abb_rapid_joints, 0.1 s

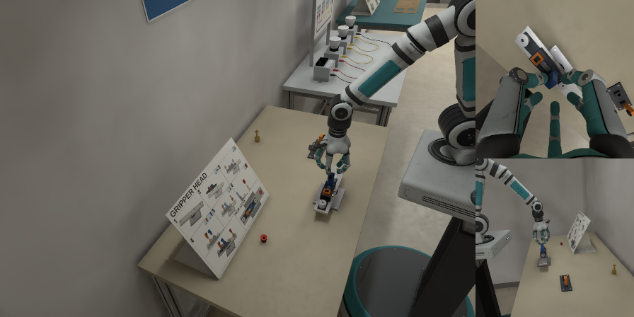R joints -24 7 133 3 38 107, 405 163 172, 1 4 -100, 7 -100 -4, 47, tips 0 -33 147, 30 -10 147, 18 25 146, -18 25 147, -30 -10 147. Torso joints 758. Base. Camera 113 1067 1004, 49 -59 -64, -82 -57 -9
MoveAbsJ [-23.8,7.5,132.9,3.2,37.9,107.4], vmax, fine, tool0;
g_MoveTo 47.2;
Set_thumb [0.0,-32.5,146.5];
Set_index [29.6,-9.7,146.9];
Set_middle [18.1,25.3,146.4];
Set_ring [-18.1,25.5,146.5];
Set_little [-29.7,-9.6,146.7];
Set_torso [758.4];
Set_base [0.0,0.0,0.0];

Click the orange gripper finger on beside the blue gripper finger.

MoveAbsJ [-18.2,2.5,137.1,1.6,31.6,114.6], vmax, fine, tool0;
g_MoveTo 55.8;
Set_thumb [0.0,-35.2,146.5];
Set_index [33.1,-11.0,147.0];
Set_middle [21.3,29.2,146.4];
Set_ring [-21.2,29.1,146.5];
Set_little [-34.3,-11.1,146.7];
Set_base [0.1,-0.1,0.0];
